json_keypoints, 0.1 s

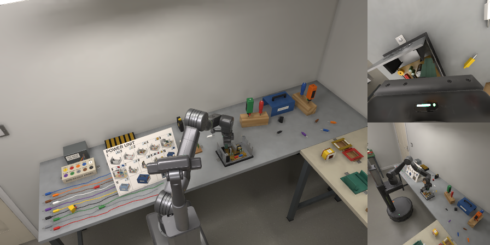R 447 -492 44, 0 0 -100, 94 -35 0, 0. Base. Camera -722 110 1470, 71 -20 -67, -34 -94 -8
{"arm": {"points": [446.7, -492.2, 164.3, 437.5, -488.8, 44.2, 456.3, -495.7, 44.3]}, "base": [0.0, 0.0, 0.000]}

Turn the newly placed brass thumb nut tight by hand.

{"arm": {"points": [444.5, -491.8, 148.2, 438.2, -484.3, 28.2, 451.0, -499.6, 28.2]}, "base": [-0.1, -0.2, 0.000]}
